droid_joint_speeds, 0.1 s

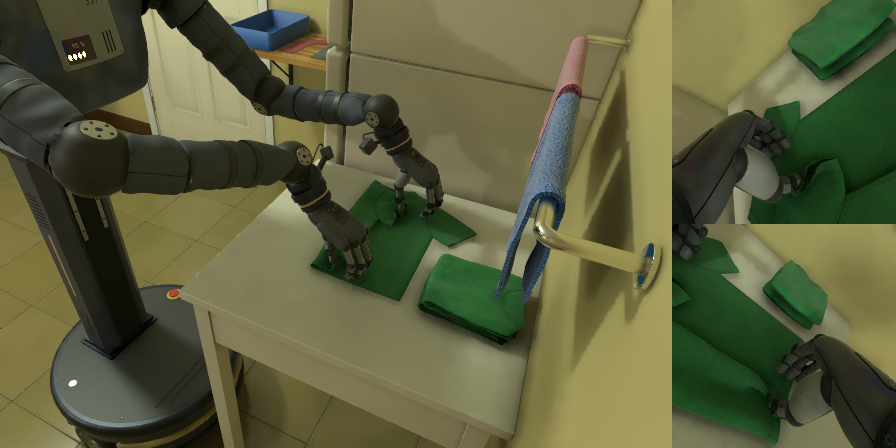R joints 71 2 -102 69 -143 62 -96, 598 72 824, 0 0 -100, 100 5 0, 33, tips 15 23 124, 21 71 125, 4 71 126, -12 72 122, -27 73 109. L joints 30 22 -15 77 21 -66 10, 651 293 831, -1 0 -100, -100 -1 1, 35, tips 15 -22 124, 21 -72 126, 4 -72 126, -12 -73 122, -27 -75 109. Torso joints 733. Base. Camera 874 -523 1422, -36 71 -61, 88 47 4

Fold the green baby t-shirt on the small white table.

[0.06, -0.01, 0.04, -0.08, 0.09, -0.03, -0.10, 0.64, 0.000, 0.000, 0.000, 0.000, 0.000, 0.000, 0.000, 0.000, 0.000, 0.000, 0.000, 0.000, 0.000, 0.000, 0.000, 0.14, -0.02, -0.01, -0.12, 0.02, -0.03, -0.04, 0.62, 0.000, 0.000, 0.000, 0.000, 0.000, 0.000, 0.000, 0.000, 0.000, 0.000, 0.000, 0.000, 0.000, 0.000, 0.000, 0.000, 0.000, 0.000, 0.00]
